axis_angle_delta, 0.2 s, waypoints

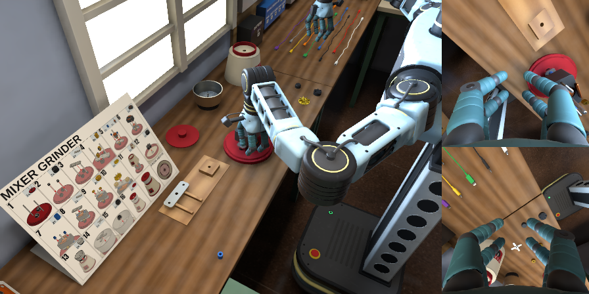R 430 -354 201, 0 0 -100, -83 56 0, 36, tips 19 -26 131, 19 26 131, -19 26 131, -19 -26 131. L 407 289 144, 1 0 -100, 75 -66 1, 24, tips 19 20 131, 19 -20 131, -19 -20 131, -19 20 131. Base. Camera 147 926 815, 35 -62 -70, -87 -49 0

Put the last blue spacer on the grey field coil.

right rotation: -1.00 0.00 -0.04 0.1; gripper: 3.6; thumb: 0.0 0.0 0.0; index: 0.0 0.0 0.0; middle: 0.0 0.0 0.0; ring: 0.0 0.0 0.0
left position: -2.0 7.1 -2.5; rotation: 0.02 0.02 -1.00 12.0; gripper: 2.4; thumb: 0.0 0.0 0.0; index: 0.0 0.0 0.0; middle: 0.0 0.0 0.0; ring: 0.0 0.0 0.0
base: 0.0 0.0 0.0
